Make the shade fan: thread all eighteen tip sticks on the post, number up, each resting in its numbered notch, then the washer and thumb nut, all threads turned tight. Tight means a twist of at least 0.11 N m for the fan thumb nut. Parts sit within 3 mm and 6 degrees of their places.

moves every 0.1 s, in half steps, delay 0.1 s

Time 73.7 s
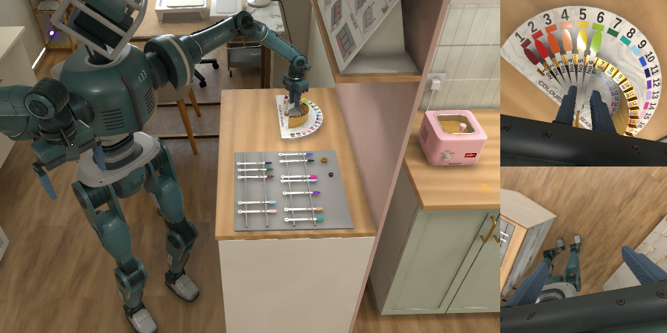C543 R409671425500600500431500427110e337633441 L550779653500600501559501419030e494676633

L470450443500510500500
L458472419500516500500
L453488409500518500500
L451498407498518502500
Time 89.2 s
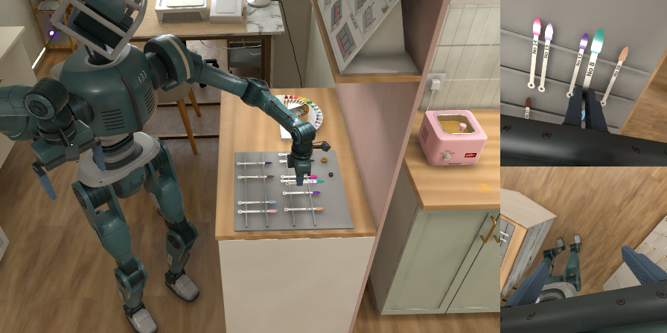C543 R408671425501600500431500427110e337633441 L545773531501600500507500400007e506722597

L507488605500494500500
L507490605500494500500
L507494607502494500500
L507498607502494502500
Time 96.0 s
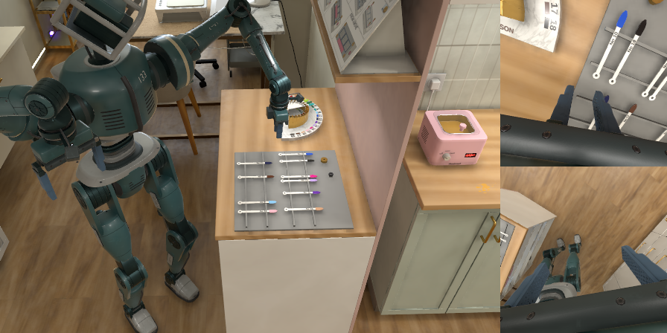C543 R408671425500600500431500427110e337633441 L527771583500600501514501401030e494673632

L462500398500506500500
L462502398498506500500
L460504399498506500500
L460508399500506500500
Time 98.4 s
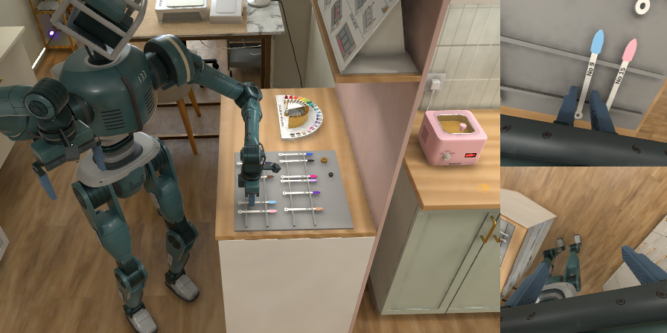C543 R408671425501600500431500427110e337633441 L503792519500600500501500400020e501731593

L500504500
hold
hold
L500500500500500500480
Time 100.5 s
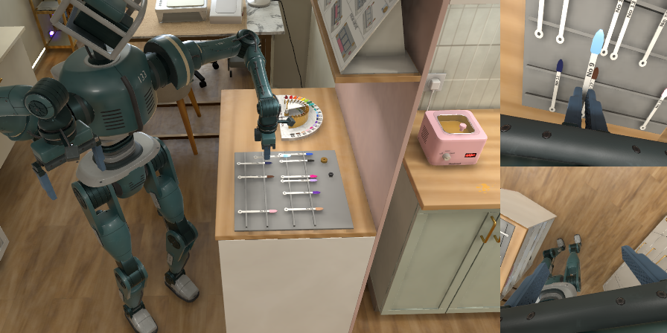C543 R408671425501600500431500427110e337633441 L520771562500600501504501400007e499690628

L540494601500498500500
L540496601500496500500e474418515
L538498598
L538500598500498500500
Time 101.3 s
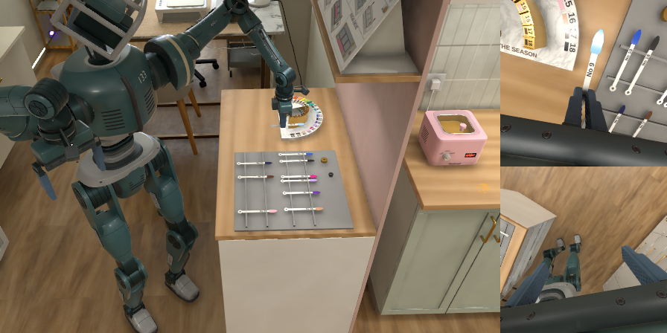C543 R408671425501600500431500427110e337633441 L536770606500600501508501400007e490664633

L540502601
L538502598500498500500
L538502598
L538504596502498500500
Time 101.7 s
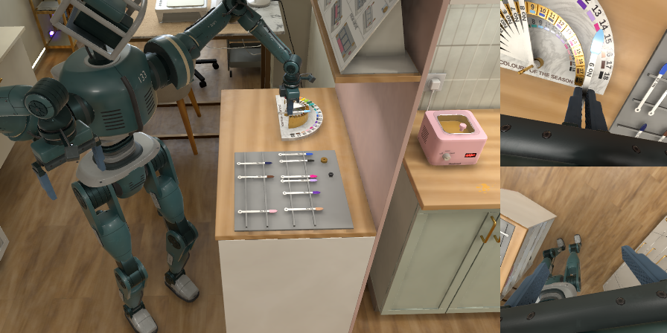C543 R408671425501600500431500427110e337633441 L545771628500600500510500400007e489667635

L535506590
L530506579
L522504559
L514504538500498500500
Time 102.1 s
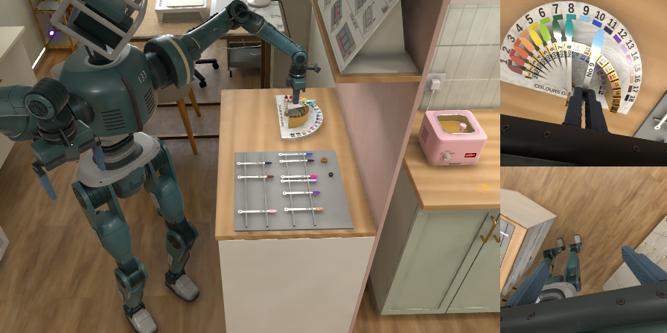C543 R408671425501600500431500427110e337633441 L551772645499600501510501401007e491674635

L508504521
L503502508
L502502502
hold
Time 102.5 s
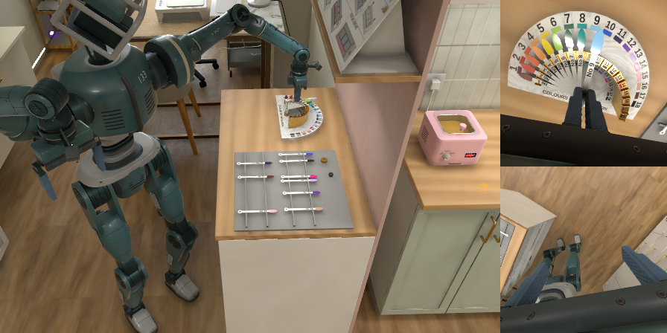C543 R408671425501600500431500427110e337633441 L553772648499600501511501401007e492676634

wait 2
L500500500
L500504500
L500506500
L500510500
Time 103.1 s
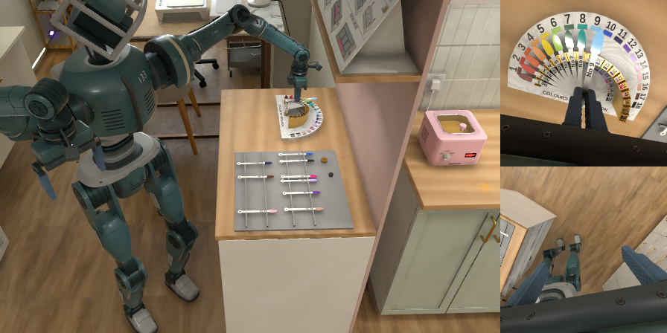C543 R408671425501600500431500427110e337633441 L553773648499600501511501401007e492676634

L500512500
L500516500
L498520500
L498524500
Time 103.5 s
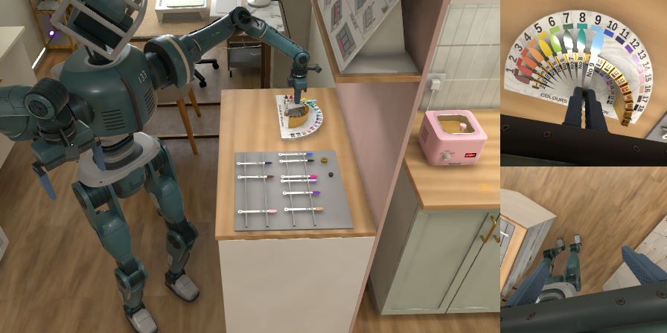C543 R408671425501600500431500427110e337633441 L553776648499600501511501401007e493678634

L500524500
L500526500
L500518500
L500512500
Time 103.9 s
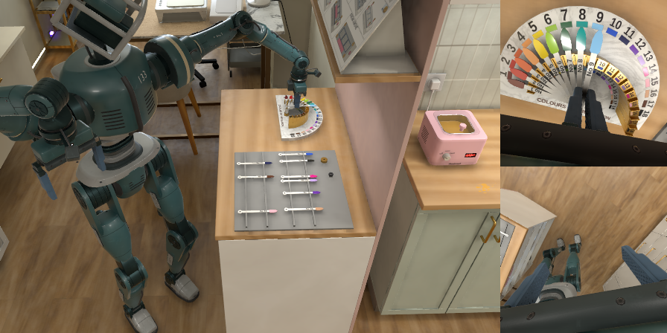C543 R409671425500600500431500427110e337633441 L553781648499600501511501401007e494682633

L500508500
L500506500500500500510
L500504500500500500507
hold
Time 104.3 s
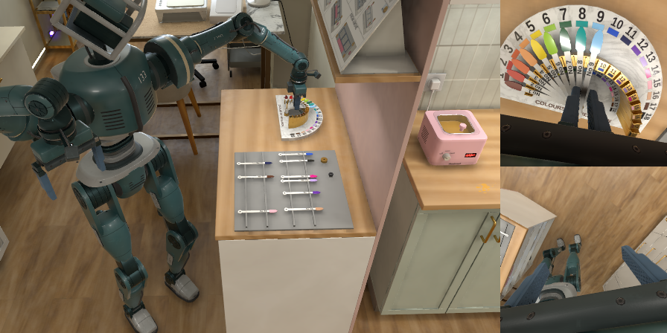C543 R408671425501600500431500427110e337633441 L553782648499600501511501401014e495683632

hold
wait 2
L499482494500500500516
L498464484
L492456459500502500500
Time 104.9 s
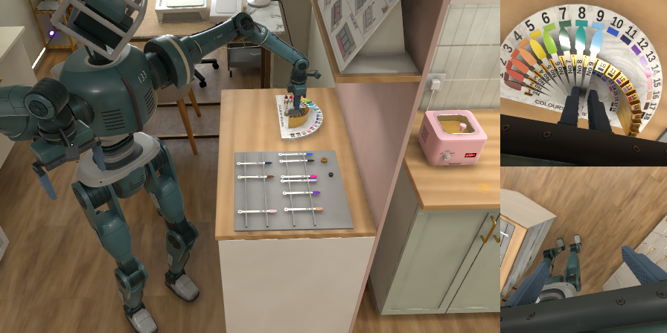C543 R409671425500600500431500427110e337633441 L552780647499600501511501401022e494679633

L489456433500504500500
L487466410500504500500
L484480400500504500500
L483494394500504500500
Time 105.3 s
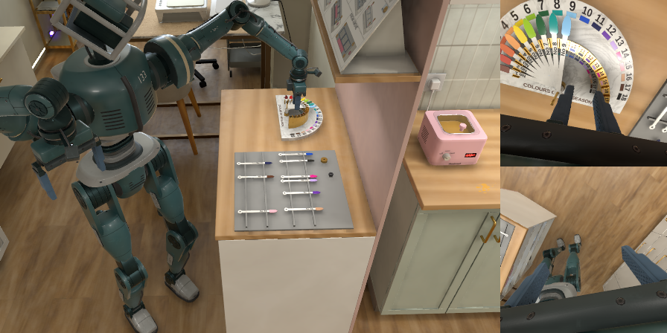C543 R408671425500600500431500427110e337633441 L550772631500600501509501400030e491671634

L485502394500504500500
L483510392498506500500
L483516394498506500500
L483524396500504500500
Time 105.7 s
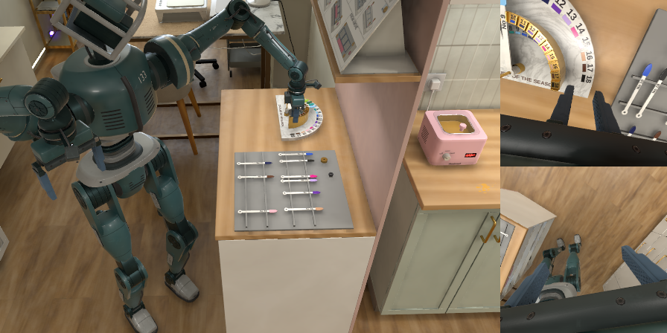C543 R408671425500600500431500427110e337633441 L546773608500600501505501400030e493674633

L484530400500504500500
L487540410
L489546427498502500500
L493542455
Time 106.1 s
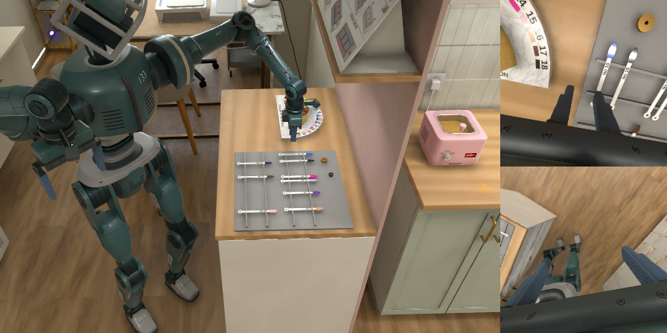C543 R408671425500600500431500427110e337633441 L543780587500600501502501400030e498687629

L498532480
L499518494
L498506500500502500500
hold
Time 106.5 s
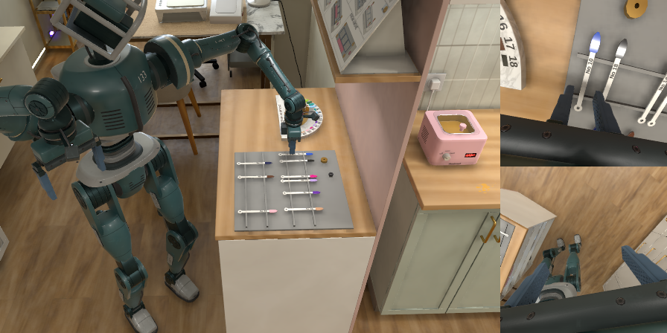C543 R408671425501600500431500427110e337633441 L543786582501600501501501400030e499691628

L500500500
L500502500500500500490
L500508500
L498516500
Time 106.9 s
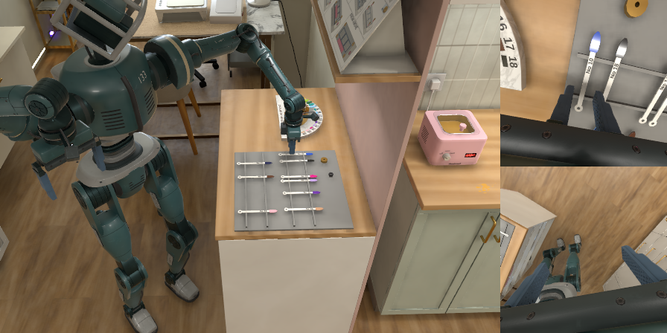C543 R408671425501600500431500427110e337633441 L543786582501600501501501400022e499692628

L498520500
L498520500
L500516500
L500512498
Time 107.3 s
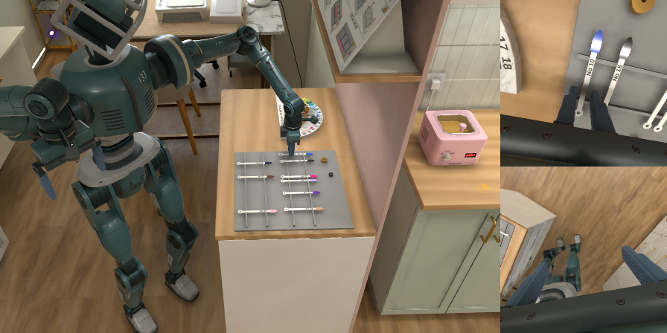C543 R408671425501600500431500427110e337633441 L542790582501600501501501400020e499694627

L500508498
L500504500
hold
L500500500500500500480
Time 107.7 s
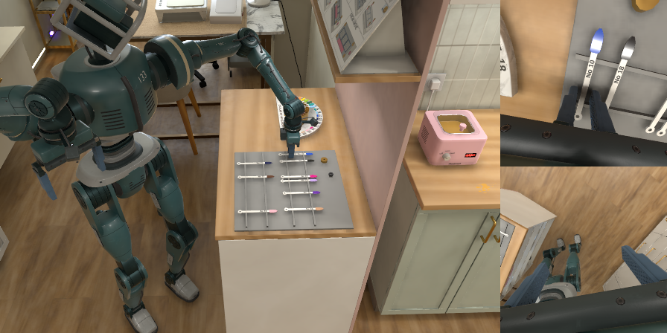C543 R408671425501600500431500427110e337633441 L542792582501600501501501400020e499695627

hold
hold
hold
hold
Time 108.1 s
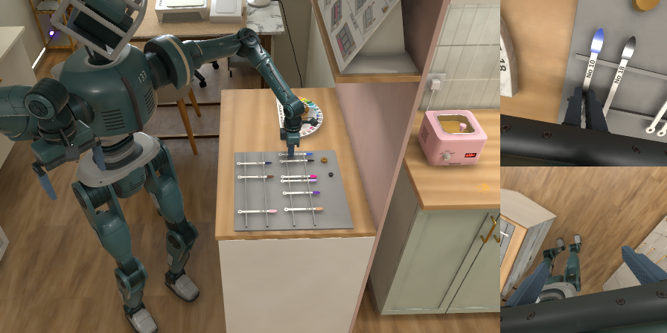C543 R408671425501600500431500427110e337633441 L542792582501600501501501400007e499695627

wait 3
L502482504
L503464510
L505446529
L507438549500502500500
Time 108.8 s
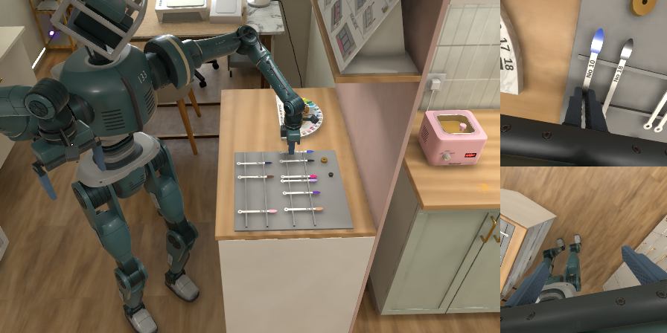C543 R408671425500600500431500427110e337633441 L543787584501600501501501400007e498689629

L511440569
L513450586500502502500
L514462596500504502500
L516472600500504500500
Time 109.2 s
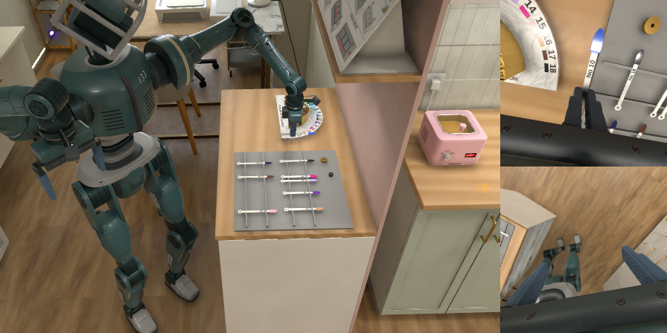C543 R408671425501600500431500427110e337633441 L545774600500600500499500400007e493674633

L518480602
L518486602502504500500
L517494604
L518502602500504500500
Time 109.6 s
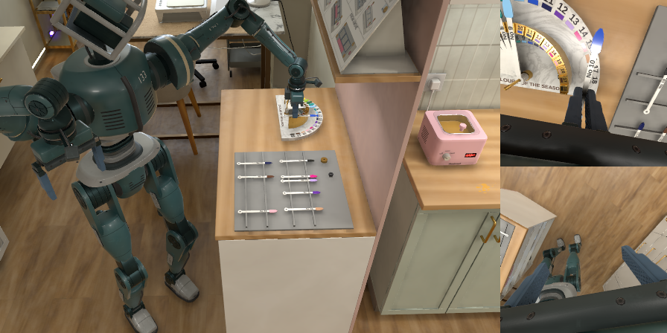C543 R408671425501600500431500427110e337633441 L549770623500600501496501400007e491669634

L515506594
L514506582502504500500
L510506559
L506506539
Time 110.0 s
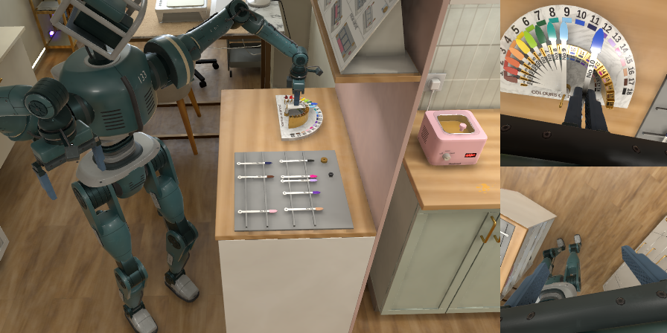C543 R408671425501600500431500427110e337633441 L552771643500600501494501400007e491673634

L502506518
L501504508
hold
hold
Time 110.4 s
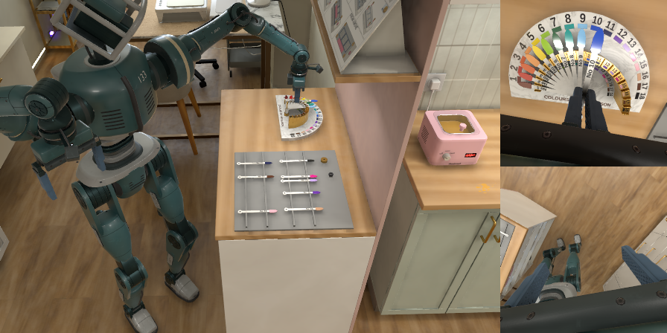C543 R408671425501600500431500427110e337633441 L552772646500600502494502400007e492675634

hold
L500502500
L500504500
L500506500
L500508500
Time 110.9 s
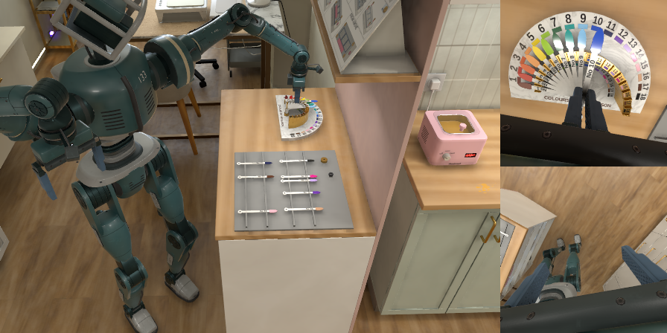C543 R408671425501600500431500427110e337633441 L552773646500600502494502400007e492675634

L500512500
L500516500
L500520500
L500522500
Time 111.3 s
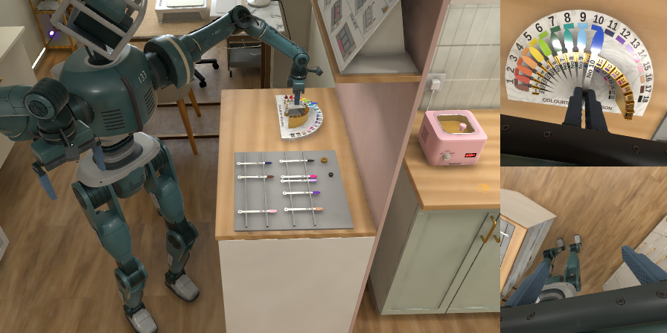C543 R408671425501600500431500427110e337633441 L552776646500600502494502400007e493677634

L500520500
L500518500
L500516500
L500512500
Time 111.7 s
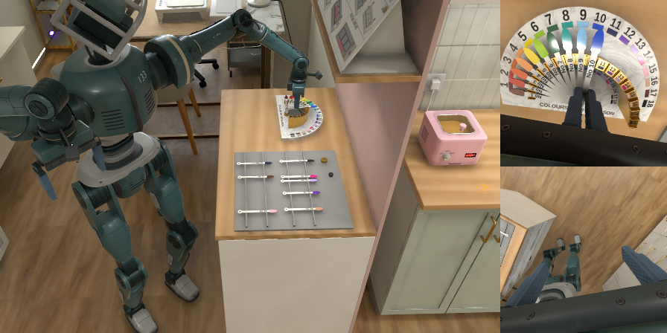C543 R408671425501600500431500427110e337633441 L552781646500600502494502400007e494680633

L500508500
L500504500500500500510
L500502500500500500507
hold
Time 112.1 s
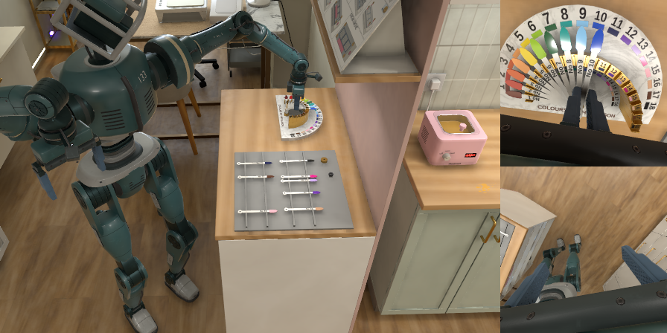C543 R408671425501600500431500427110e337633441 L552782646500600502494502400014e494681633

hold
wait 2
L494484495500500500516
L489466485
L476456463
